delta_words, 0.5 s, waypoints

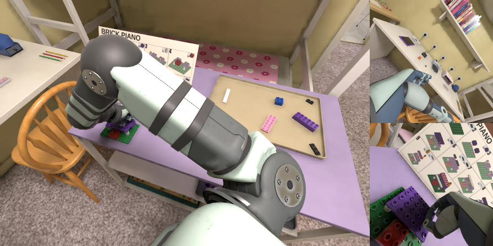R -230 549 416, 0 100 0, 32 0 95, 0, tips 15 33 91, 16 42 92, 5 37 60, -8 34 53. L -505 332 37, -16 -9 98, 94 -31 12, 81, tips 13 10 103, 18 -89 104, 3 -89 105, -11 -90 102. Base. Head -47 53. Camera 589, 0 80 60, 100 0 0

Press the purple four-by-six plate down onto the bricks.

R down 19 tipaway 0 open 1t501506497i501494496m500500496r500501496 L near 1 tipaway 0 B500500500 E501500
